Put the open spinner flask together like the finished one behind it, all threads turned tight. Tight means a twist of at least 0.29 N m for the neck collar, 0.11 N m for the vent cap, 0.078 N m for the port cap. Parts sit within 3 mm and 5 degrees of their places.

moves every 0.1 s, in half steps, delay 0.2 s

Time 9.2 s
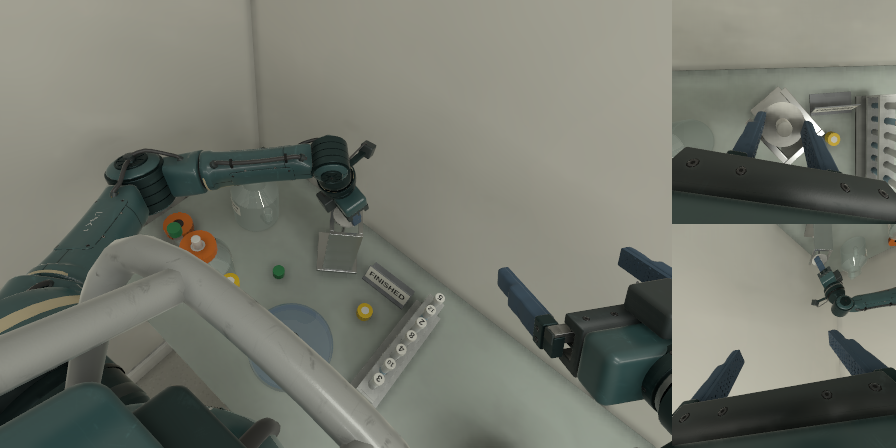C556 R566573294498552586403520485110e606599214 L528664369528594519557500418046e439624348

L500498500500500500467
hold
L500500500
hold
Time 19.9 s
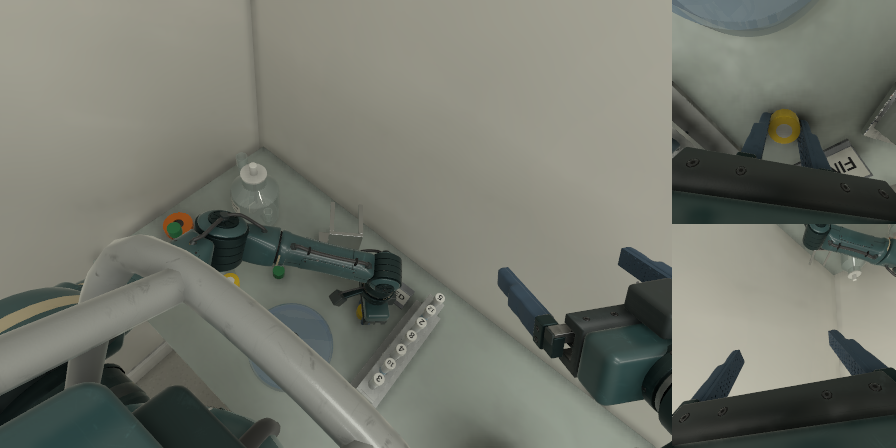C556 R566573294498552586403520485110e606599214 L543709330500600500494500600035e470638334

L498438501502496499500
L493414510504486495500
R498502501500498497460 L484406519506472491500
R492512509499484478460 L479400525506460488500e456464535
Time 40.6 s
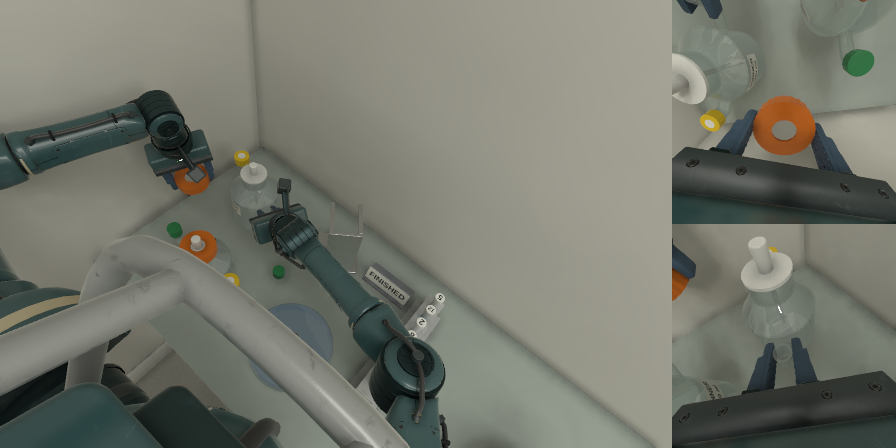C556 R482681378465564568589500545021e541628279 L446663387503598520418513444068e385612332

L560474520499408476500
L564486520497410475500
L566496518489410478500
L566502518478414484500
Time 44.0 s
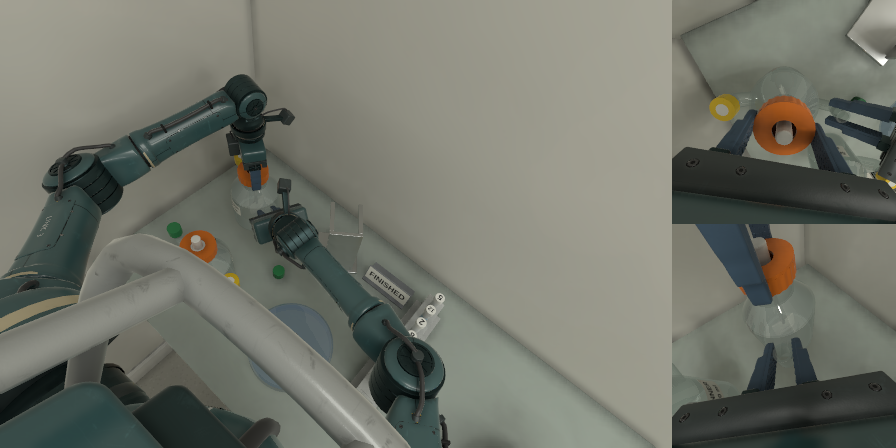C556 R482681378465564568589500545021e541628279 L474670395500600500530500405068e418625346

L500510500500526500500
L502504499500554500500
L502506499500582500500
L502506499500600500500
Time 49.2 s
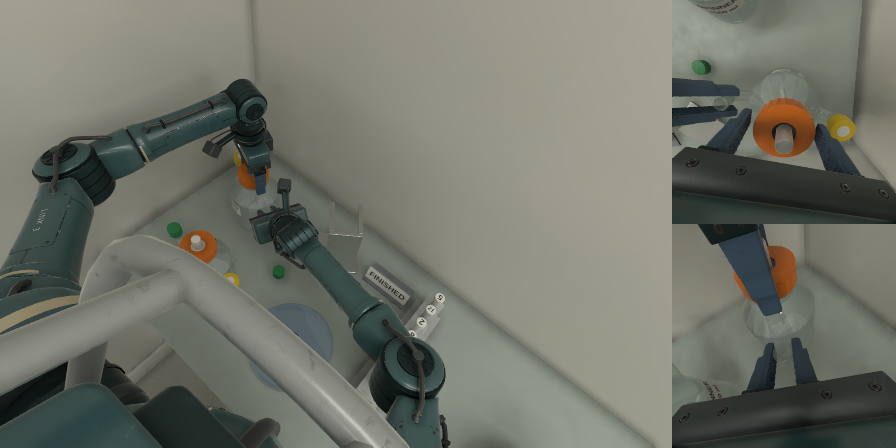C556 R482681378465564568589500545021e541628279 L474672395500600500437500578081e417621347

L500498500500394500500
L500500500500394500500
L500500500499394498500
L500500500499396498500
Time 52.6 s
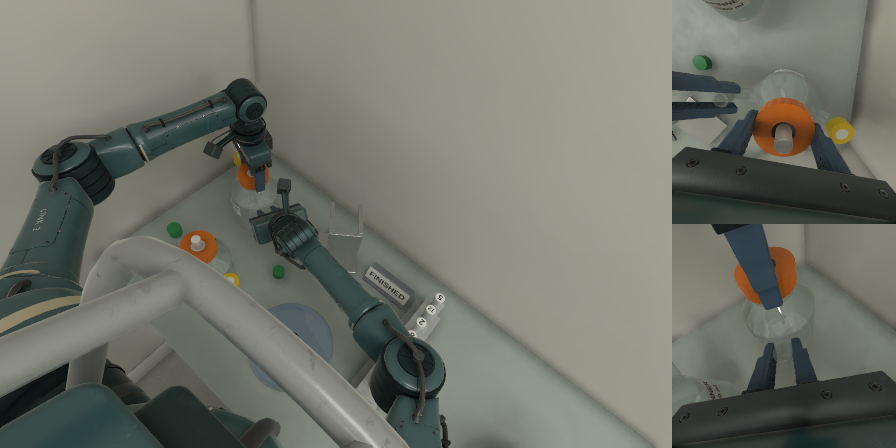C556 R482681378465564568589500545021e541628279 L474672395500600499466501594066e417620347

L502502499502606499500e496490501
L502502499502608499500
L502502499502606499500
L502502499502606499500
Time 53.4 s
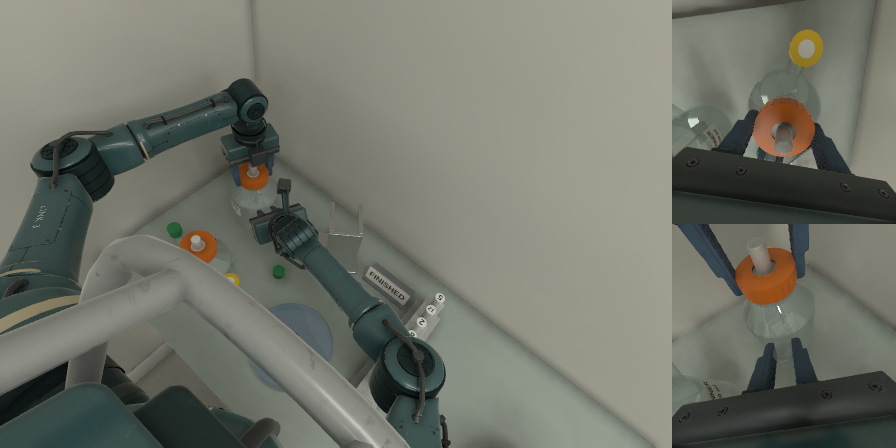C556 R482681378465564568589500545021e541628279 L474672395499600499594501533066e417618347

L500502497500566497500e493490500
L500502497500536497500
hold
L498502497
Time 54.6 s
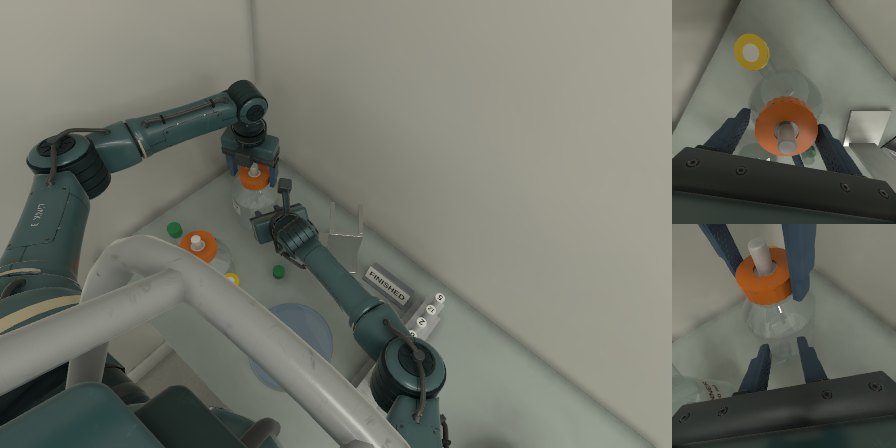C556 R483681378466564568589500545043e541628279 L474673395500600500597500474088e416617347

hold
hold
R502498496 L500494500
R512480479 L500470500
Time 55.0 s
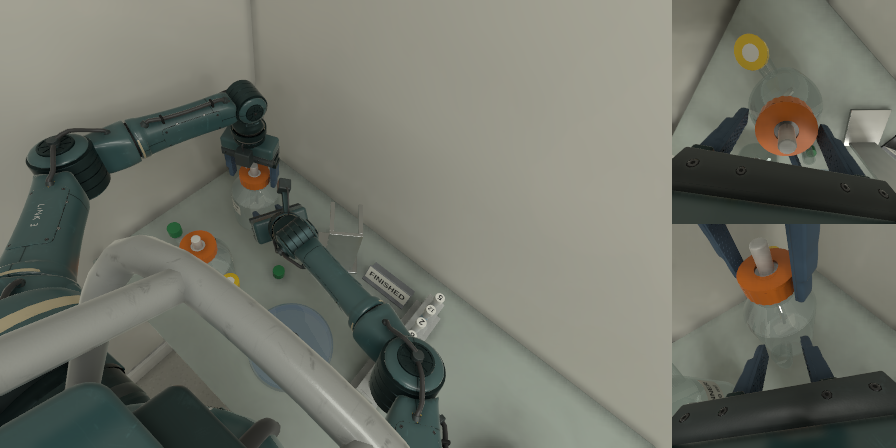C556 R482681378466564568589500545043e541628279 L474673395500600500596500474088e416617347

R526460458499500498500 L504442499503500498500
R546450441489502496500 L524422495512500493500
R565452432480506490508e583458484 L543414491523500488508
R579456432474510485500e575452480 L562420486531500482500
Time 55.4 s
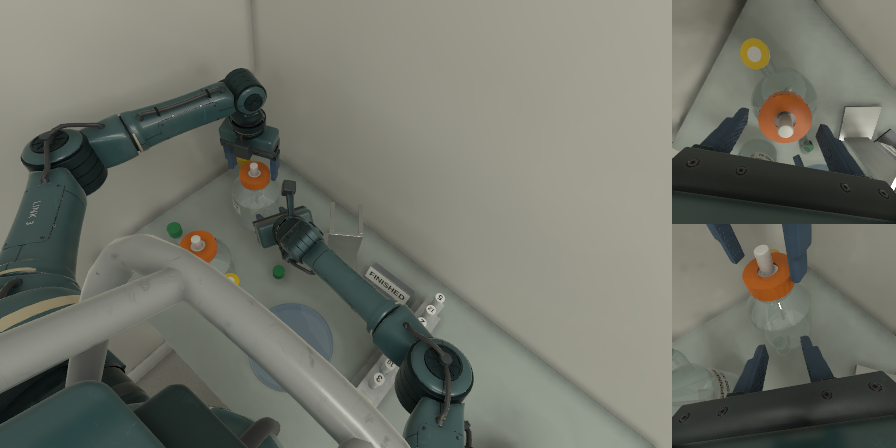C556 R488674370467567567590500544043e554624277 L476662394502600504596499474088e415613348

R585460433470512483500 L576432481532500479500
R587462433470512483500 L588450475523500483500
R590462433470512483500 L596468469513500488500
R590462433470512483500 L601480465507502490500
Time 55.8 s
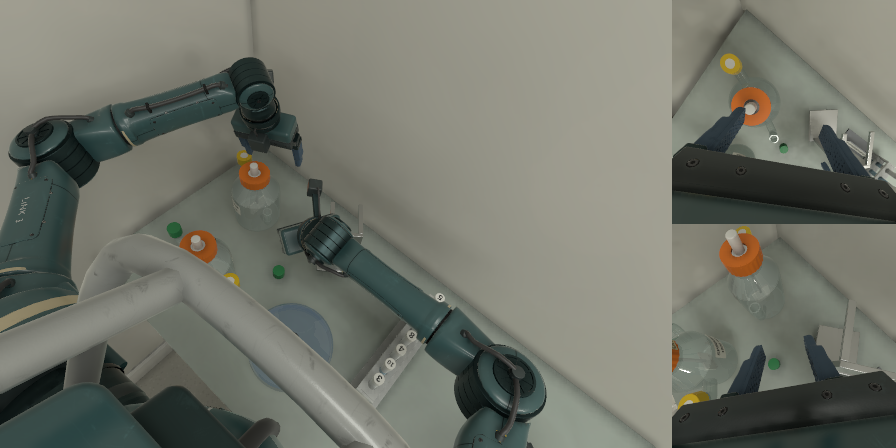C556 R506665356482582554593497537051e569613272 L492647390515596525596492473096e416610348

R587462436473512483500 L600490464501502492500
R571468445477510485500 L600498464497502492500
R552476459482506489500 L600504464495500494500
R529488479490504493500 L600508464496500495500
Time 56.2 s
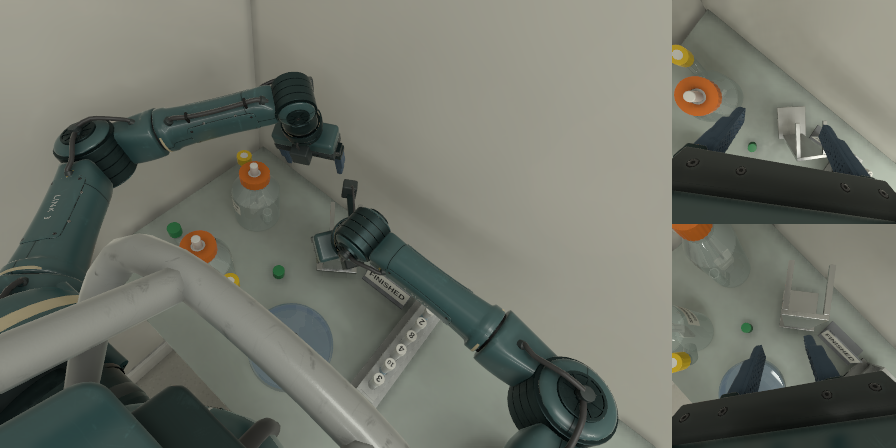C556 R524657342496592539595492530051e578602267 L514644382522594526595486472096e431611351

L599514462496502495500
L593528464
L585538467498500497500e570506488
L568538475e558508487
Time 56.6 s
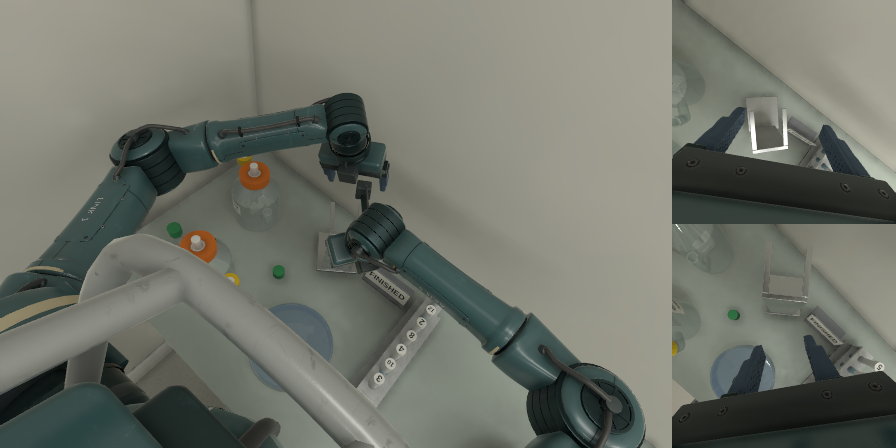C556 R528655340500594535595490528051e579600266 L535648374525594524594482471096e449613349

L545528484
L521518492
L506506498
hold
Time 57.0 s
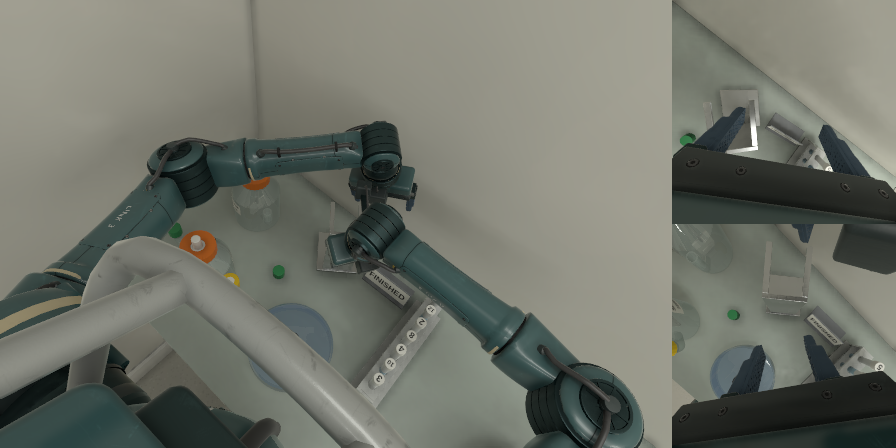C556 R528655340500594534595490528051e579600266 L546654370526594523594481472096e458614347

hold
B500502501
L500500500 B500507505
B500514510
B500521515
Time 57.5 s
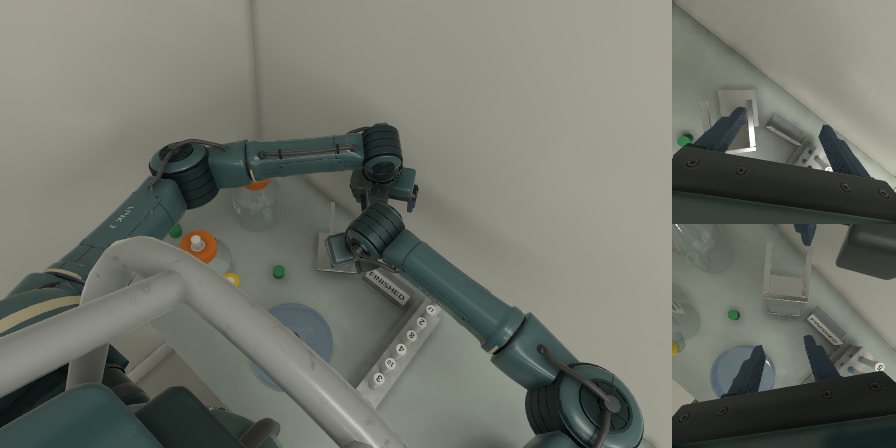C556 R527655340500594535595490529051e578600267 L545654370526594523594481472096e457615348

B500526519
B500530522
B499533524
B499534525
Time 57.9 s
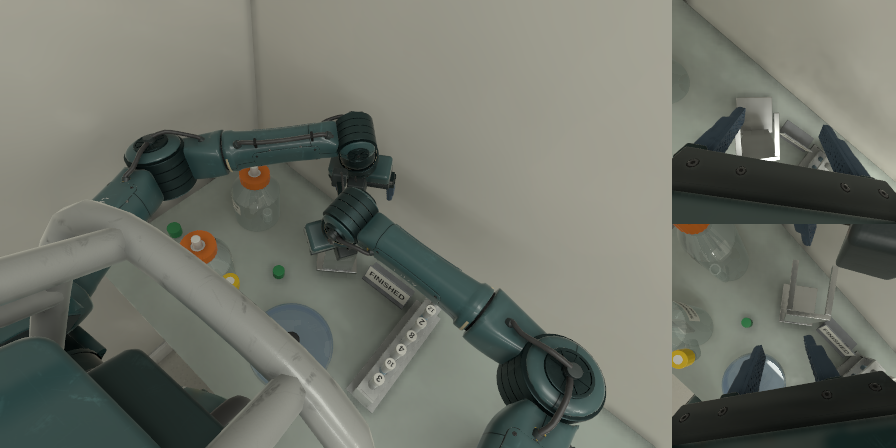C556 R514656348498594534594490533051e567600279 L530654379524594525595481477096e442615353

B500532524
B500529521
B500525518
B500519514
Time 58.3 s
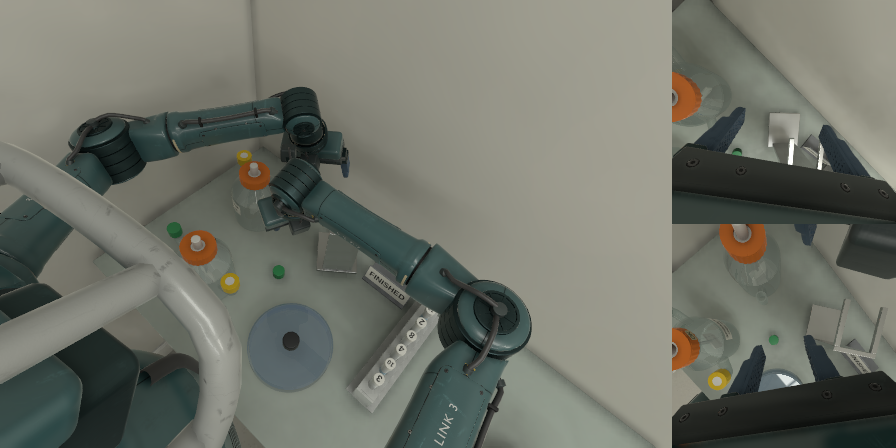C556 R493656359496594534591490540051e552600293 L507654391523594526597481484096e421615358

B500512510
L503500498498500501500
hold
hold
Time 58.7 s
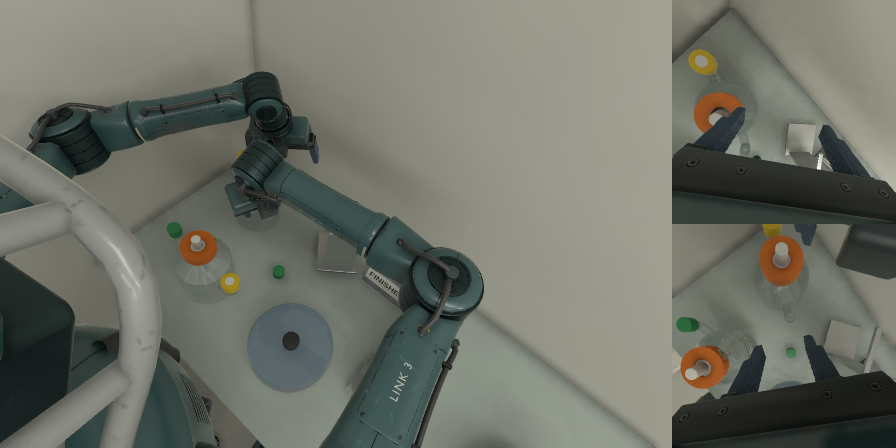C556 R482656364494594534590490543051e545600299 L495654397522594527597481487096e413615359

hold
hold
hold
hold
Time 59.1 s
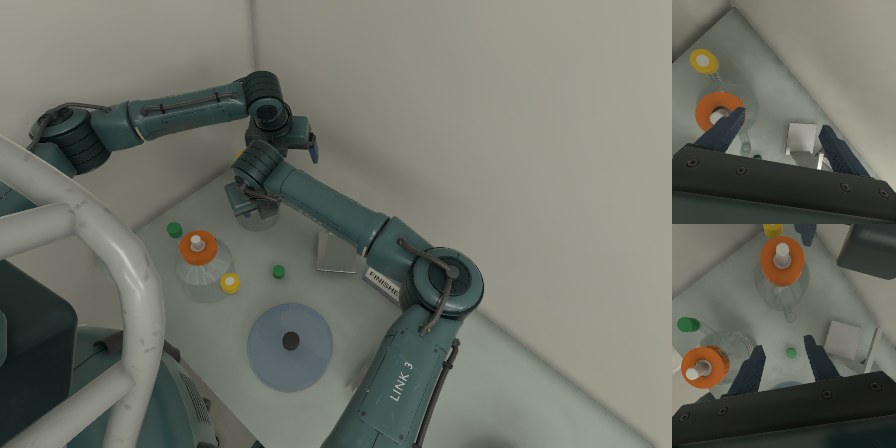C556 R482655363494594534590490543051e545600299 L495654396521594526597481487096e413614359

R507526492492512503505 L480500513494496505468
R512554486484522505500 L457502526488492507500
R519576481479530505500 L439504542484490509500
R522588479478534504500 L428510548484490512500
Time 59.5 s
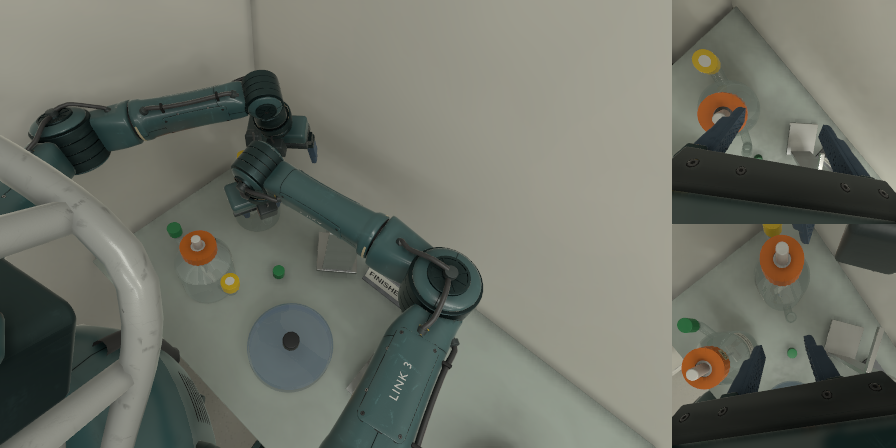C556 R483659362495595531592493538056e545603299 L492654398519595524598483490087e412614359

R523594478477534502500 L427524546484492512500
R522596476477534502500 L432540543482494513500
R522592476478534501500 L437554539482496513500
R522588479480532500500 L448556534484498512500
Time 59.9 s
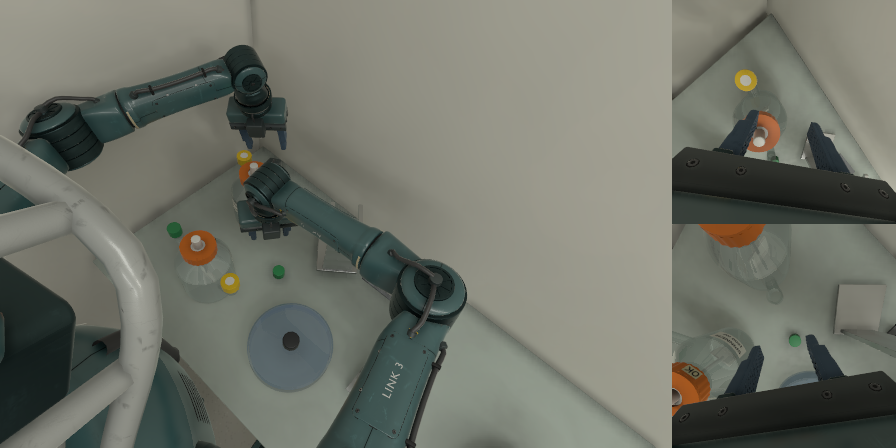C556 R488678358498599515599500515056e543613299 L478658408510599513600490498064e411614360

R517570483484526499500 L459548525487498510500
R512550486489518498500 L470534517490498507500
R507526492494510499500 L486516508
L497504502500500503500
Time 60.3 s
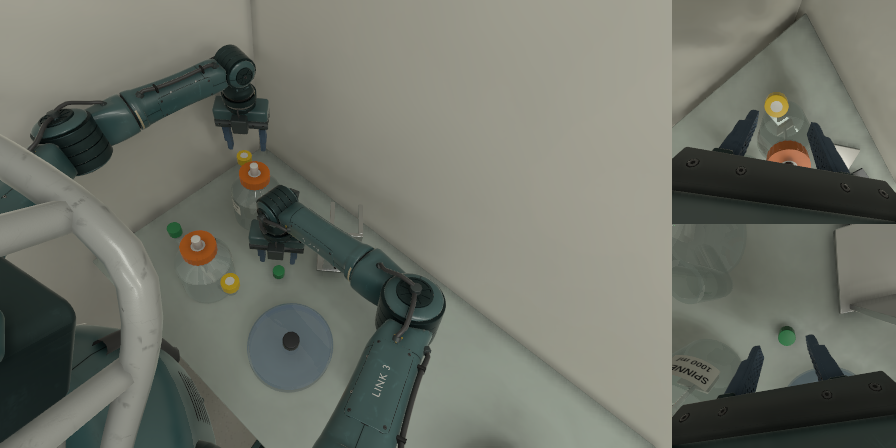C556 R492695354499600502600501493056e541622298 L467669414502600501600498501064e415615359

L500500500
hold
R500502500 L500504500
R498522501 L500522500
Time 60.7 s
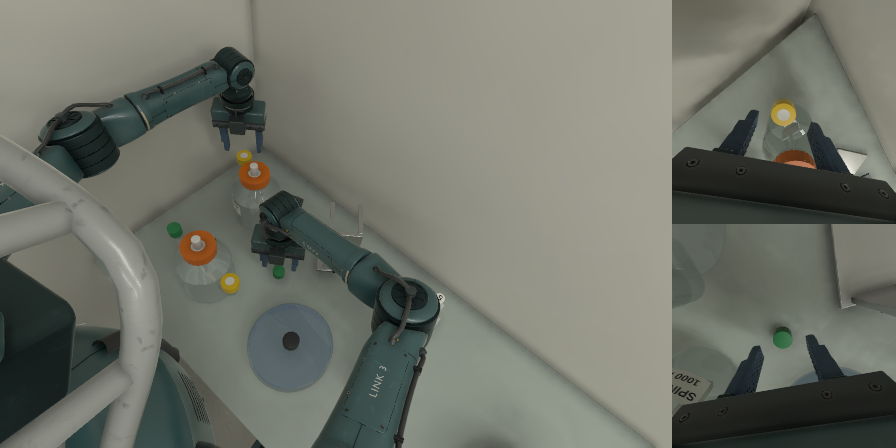C556 R492698353500600500600500490056e541622298 L466670415500600500600500501064e416615359

R497544500 L499542498
R496550498 L500550500
R499542498 L500544500
R500526500 L500524500
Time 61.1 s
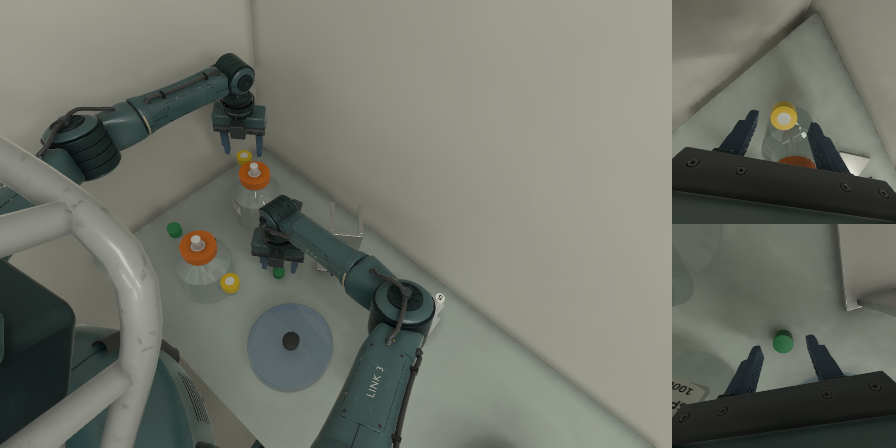C556 R492704353500600500600500491056e538626298 L466676415500600500600500501064e417619358

L500508500
hold
R500500500500500500460 L500500500500500500460
R500500500500500500460 L500500500500500500460
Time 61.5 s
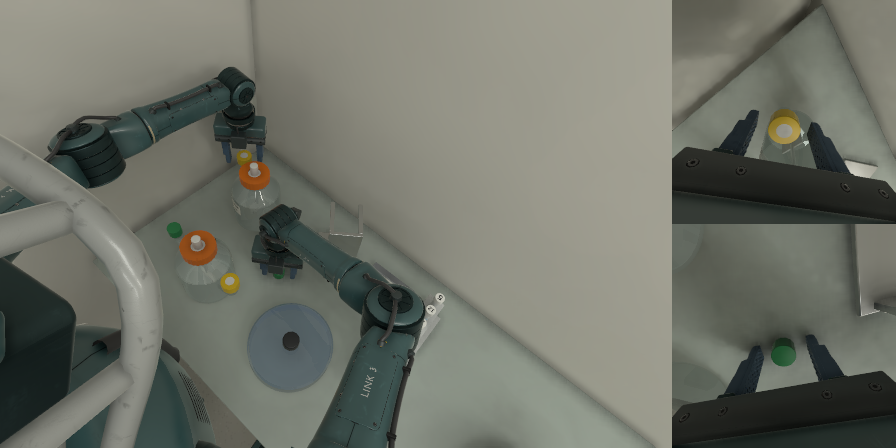C556 R492708353500600500600500490056e537628298 L466681415500600500600500501064e418620357

R500500500500500500460 L500500500500500500460
R500500500500500500460 L500500500500500500460
R500500500500500500463 L500500500500500500460
hold
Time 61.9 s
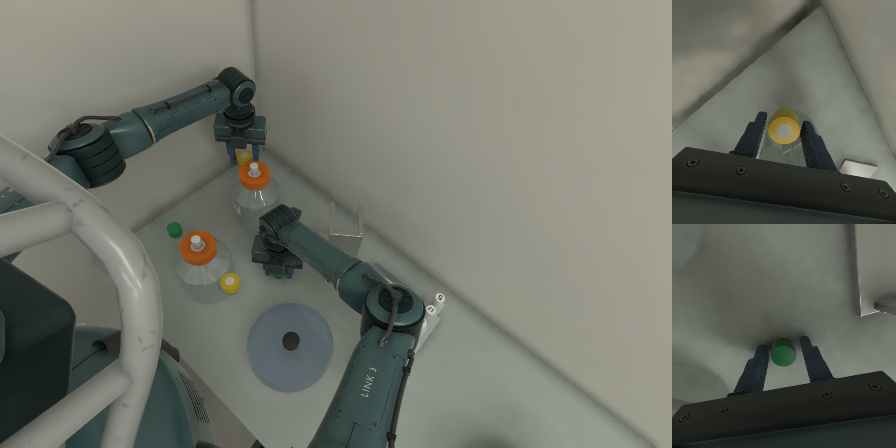C556 R492708353500600500600500490033e537628298 L466681415500600500600500501036e418620357

hold
hold
R500472500
R498442501
R499420506502498499500
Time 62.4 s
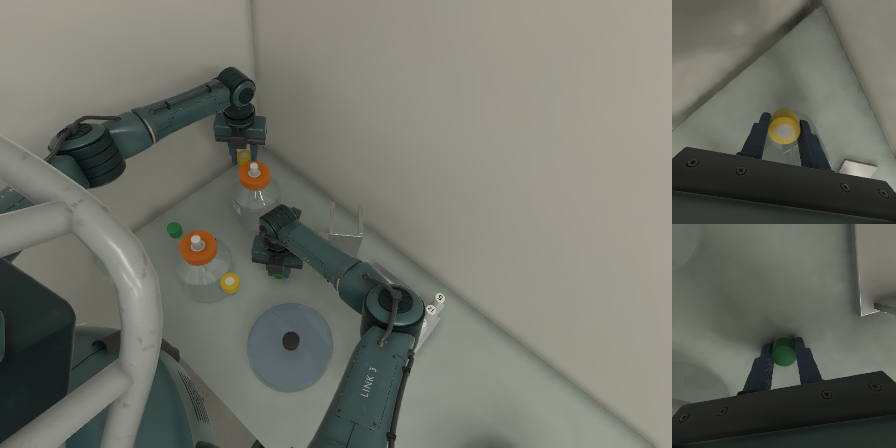C556 R492708353500600500600500490027e538627298 L466681415500600500600500501035e418620357

R499408508
R497400512503496500500
R493400515504494502500
R493402520504492499500
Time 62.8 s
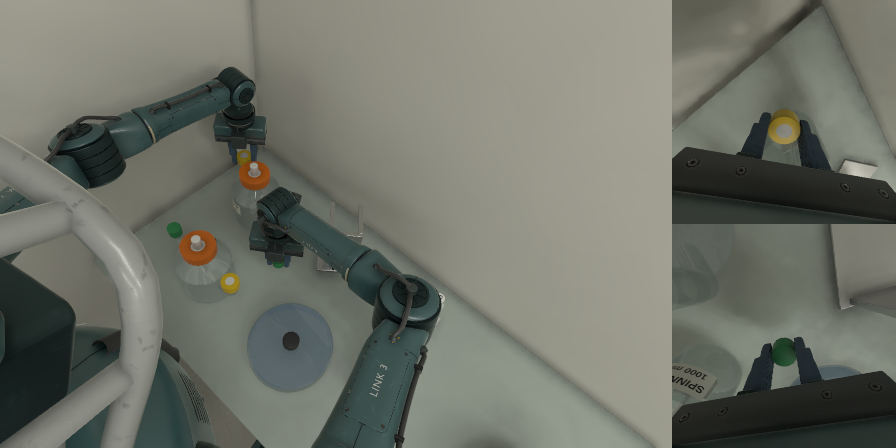C556 R492689354500600501600500492027e542616299 L466681415500600500600500501035e418620357

R491406529504490499500
R483422547503484500500
R476444565503478500500
R475470571499476498500
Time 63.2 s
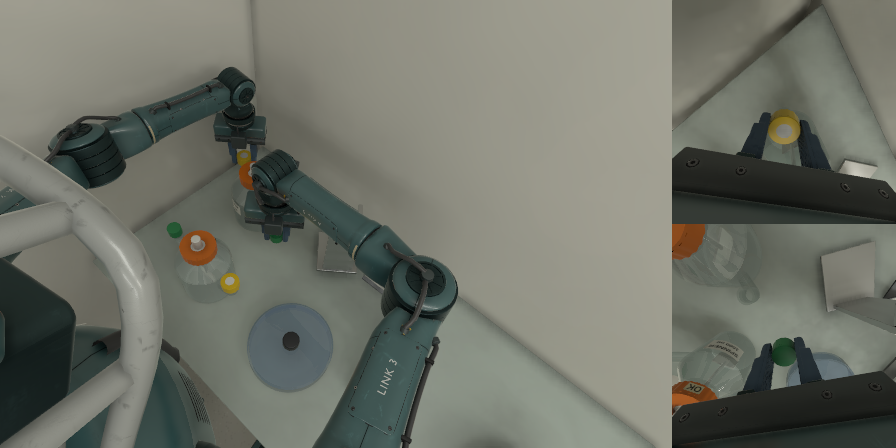C556 R490669359500600505600500499027e539607302 L466681415500600500600500501035e418620357

R475492568493478498500
R479510555493482498500
R487526532496488498500
R495530514
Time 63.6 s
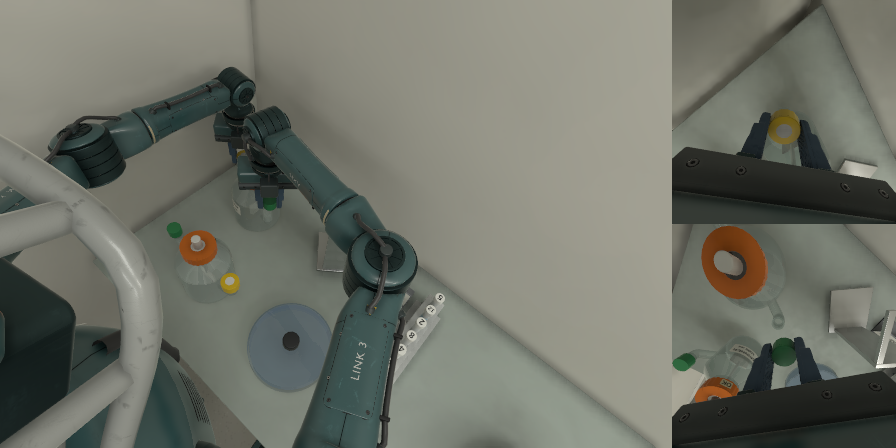C556 R484663374500600501599500516027e520606308 L466681415500600500600500501035e418620357

R501518504500498500500
hold
hold
R500510490
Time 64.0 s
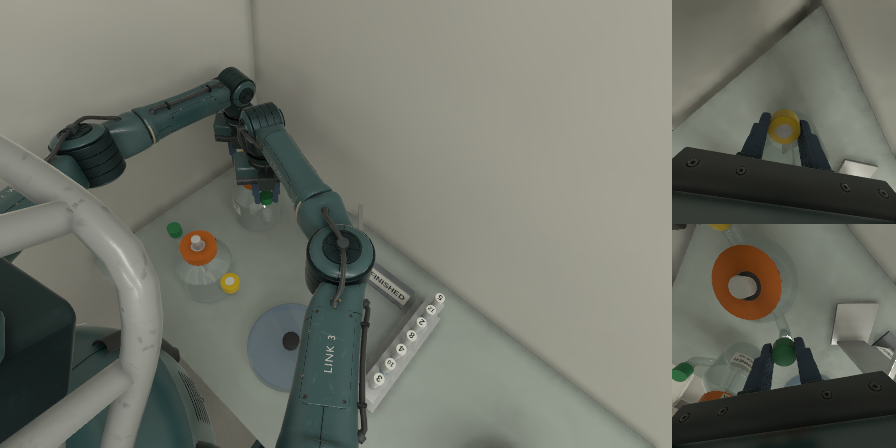C556 R483668377500600500598500520027e516608309 L466681415500600500600500501035e418620357

R503518483
R503524488
R502524496
R499524498
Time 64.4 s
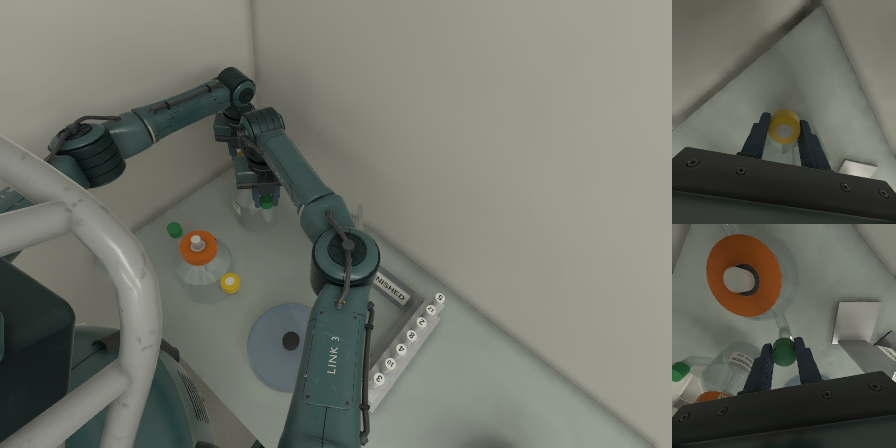C556 R484670375500600500598500520027e519609308 L466681415500600500600500501035e418620357

R499520498
R500518500
R501514502
R500508500
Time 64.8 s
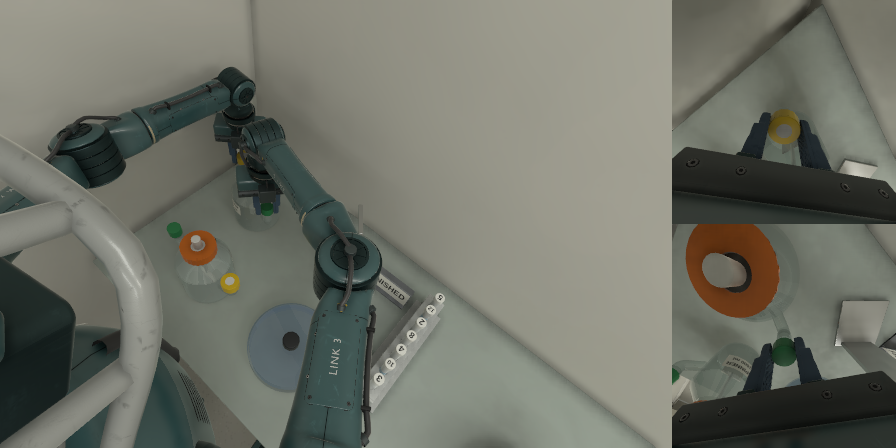C556 R484675374500600500598500520027e518612308 L466681415500600500600500501035e418620357

hold
hold
R498502501
R500500503
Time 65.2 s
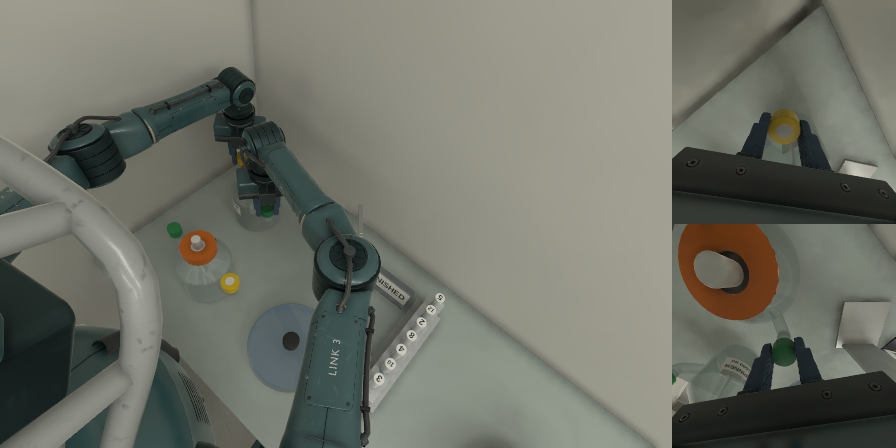C556 R484676375500600500598500520027e518612308 L466681415500600500600500501035e418620357

R500498503
R500500503
R498504501
R500510500
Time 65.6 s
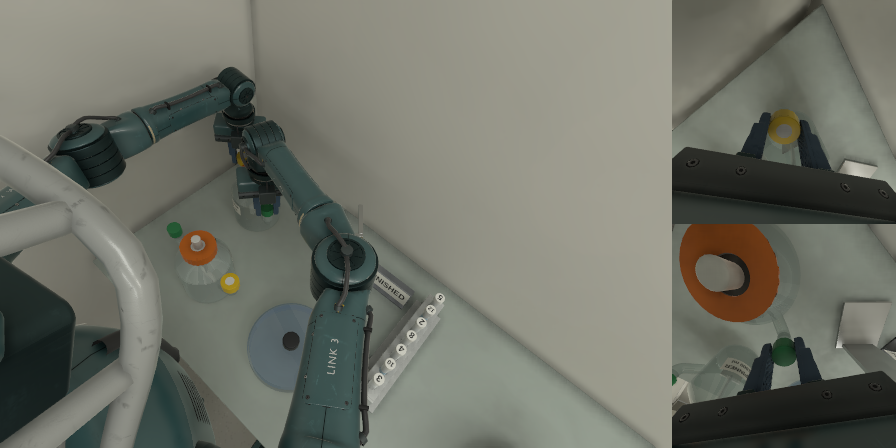C556 R484676375500600500598500520027e517612308 L466681415500600500600500501035e418620357

hold
hold
hold
R500510500
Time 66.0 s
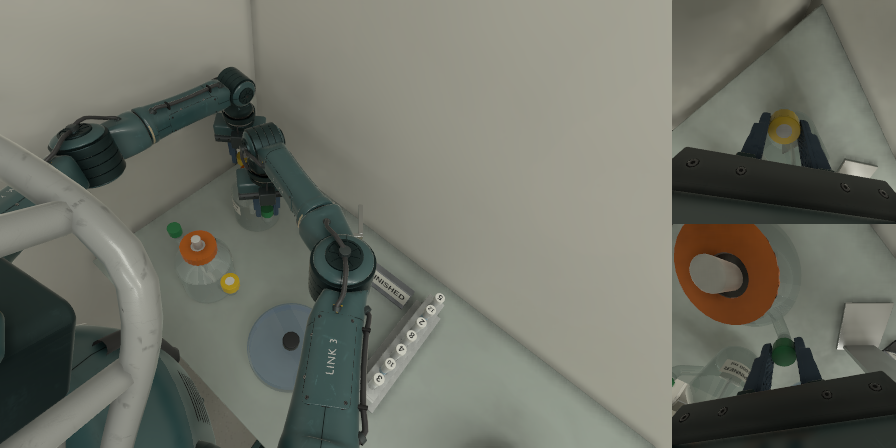C556 R484677375500600500598500520027e517613308 L466681415500600500600500501035e418620357

R500518500500504500500
R500514500500528500500
R500506500500554500500
R500508500500580500500
R500508500500600500500
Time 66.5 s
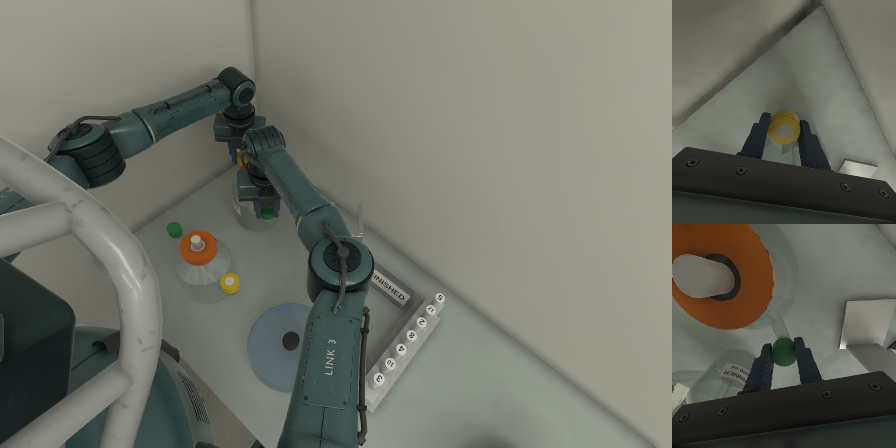C556 R484679375500600500600500506027e517613308 L466681415500600500600500501035e418620357

R500508500500608500500
R500508500500608500500
R500508500500610500500
R500508500500610500500
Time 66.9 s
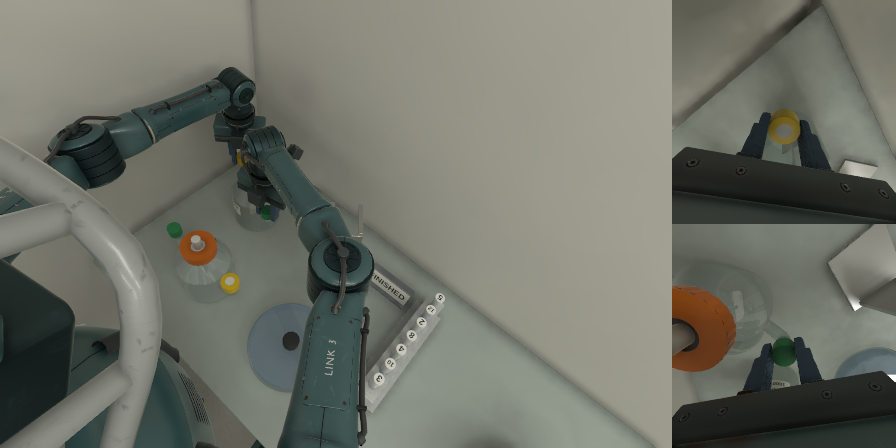C556 R484679375500600500579500438027e517614308 L466681415500600500600500501035e418620357

R500508500499610498500
R500508500499610498500
R500508500500610500500
R500508500500610500500
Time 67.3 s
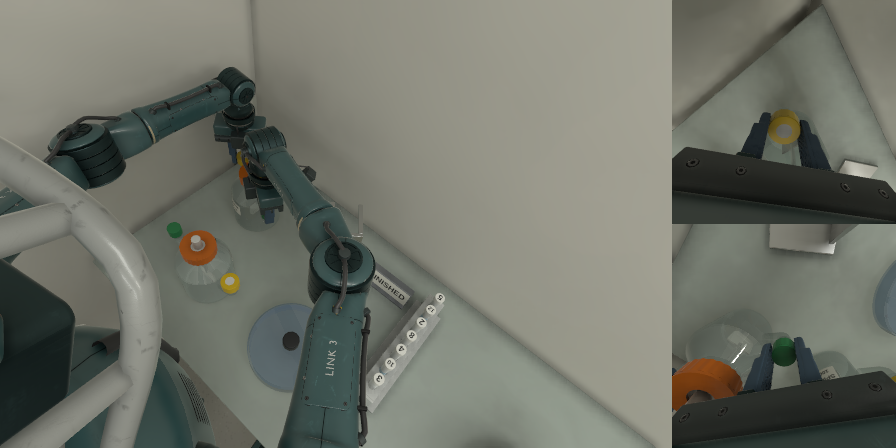C556 R484679375500600500509500400027e517614308 L466681415500600500600500501035e418620357

R500508500499610498500
R500508500499608498500
R500508500499610498500
R500508500500610500500
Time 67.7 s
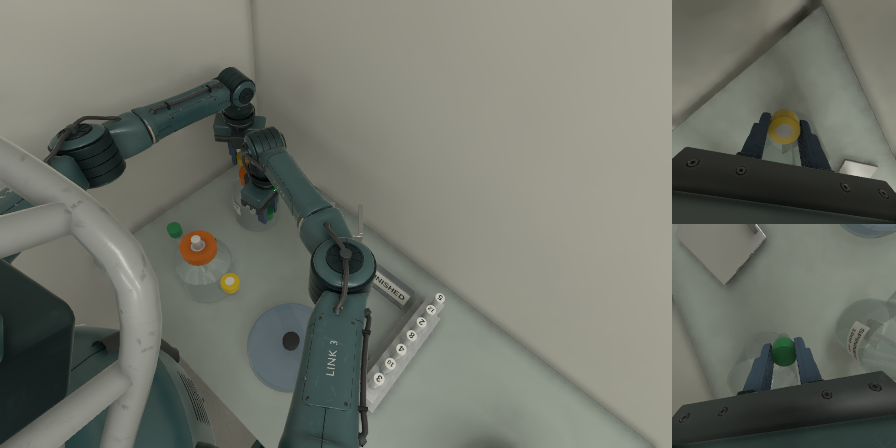C556 R484679375500600500434500425027e517614308 L466681415500600500600500501035e418620357

R500508500500610500500
R501508502499610498500
R500508503499610498500
R501508502500610500500
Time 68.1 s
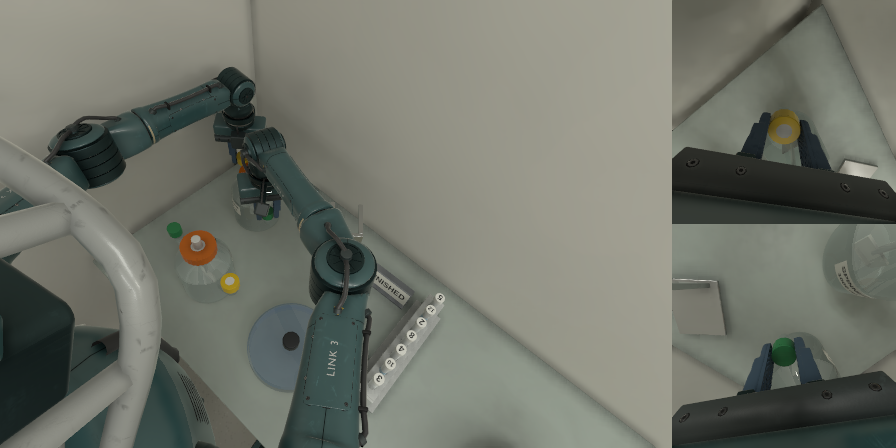C556 R484679375500600500400500495027e517614308 L466681415500600500600500501035e418620357

R500508500500610500500
R500508500499610498500
R500508500499610498500
R500508500500610500500
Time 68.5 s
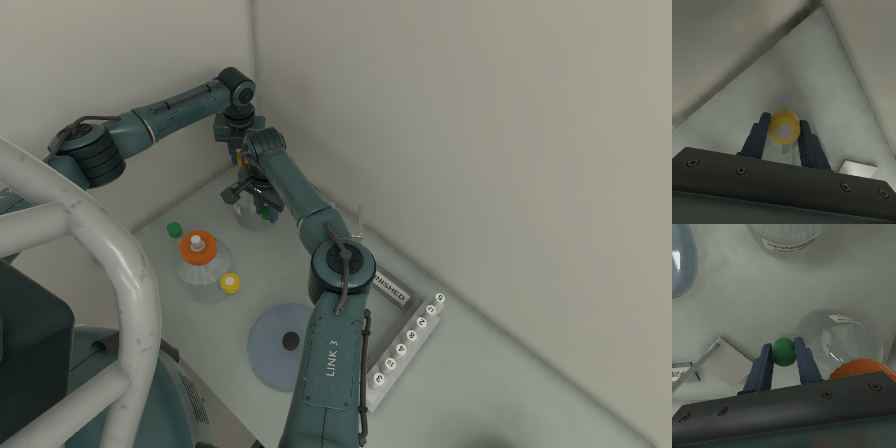C556 R484679375500600500428500569027e517615308 L466681415500600500600500501035e418620357

R501508502500608500500
R501508502499608498500
R500508500499610498500e493512500
R500508500500608500500
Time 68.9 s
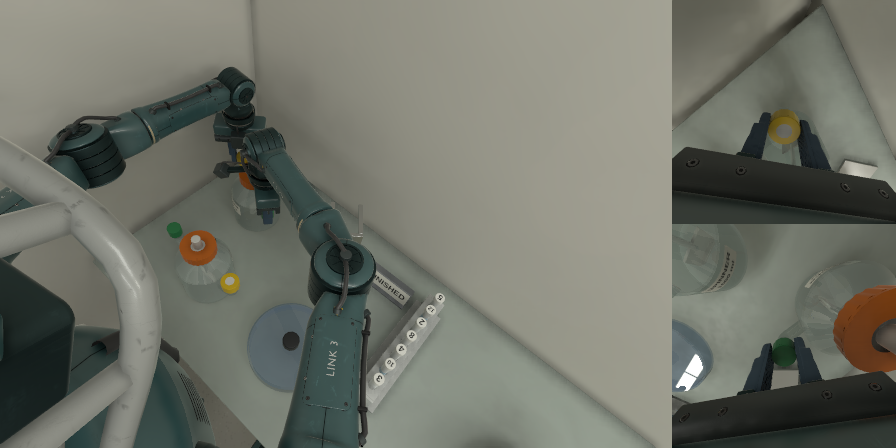C556 R483679375500600500500500600027e517615308 L466681415500600500600500501035e418620357

R500508500500590500500
R500508500500566500513
R500508500500538500500
hold
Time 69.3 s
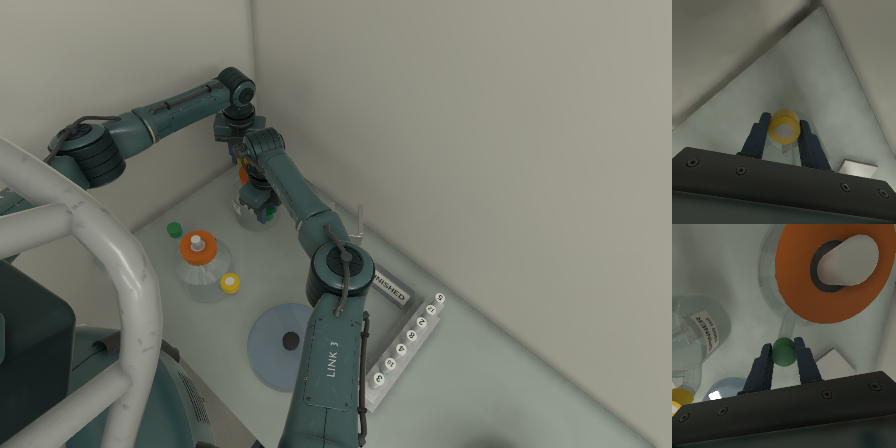C556 R484680375500600501565500576027e517616308 L466681415500600500600500501035e418620357

hold
R500500500500492500500
R500500500500454500500
R500498500500414500500
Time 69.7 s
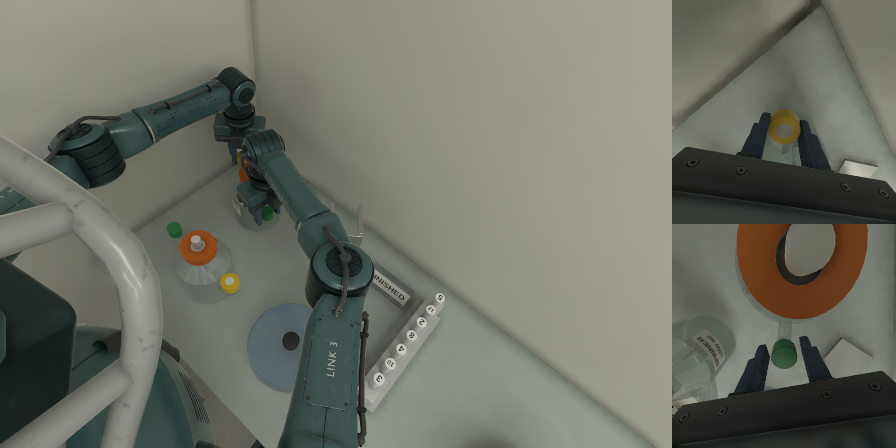C556 R484681375500600500572500569040e517617308 L466681415500600500600500501035e418620357

R500498500500394500500
R502500499500390500500
R502500499500390500500
R501498502500390500500
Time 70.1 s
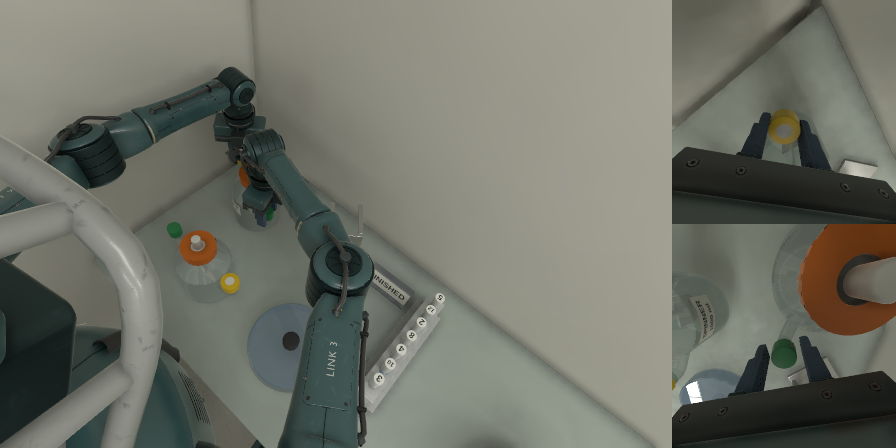C556 R483681375500600500518500598040e517616308 L466681415500600500600500501035e418620357

R500498500500390500500
R500498500500390500500
R500500500500390500500
R500500500500390500500
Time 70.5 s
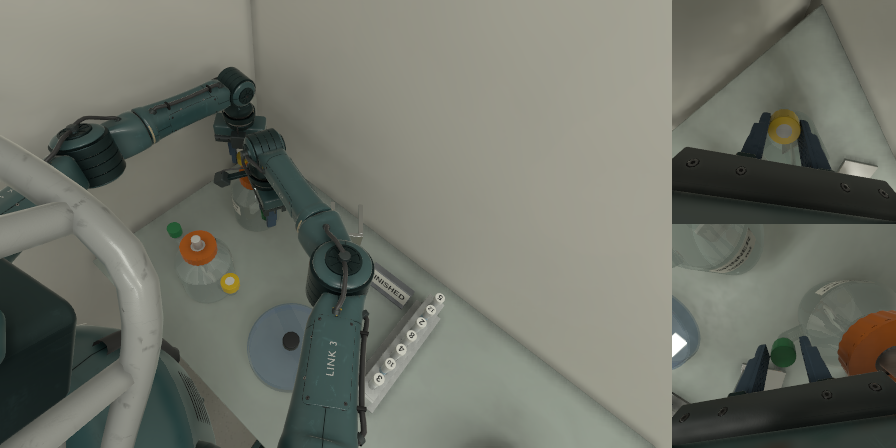C556 R484680375500600500440500580040e517615308 L466681415500600500600500501035e418620357

R500500500500390500500
R500500500500394500500
R500500500500410500500
R500498500500432500500
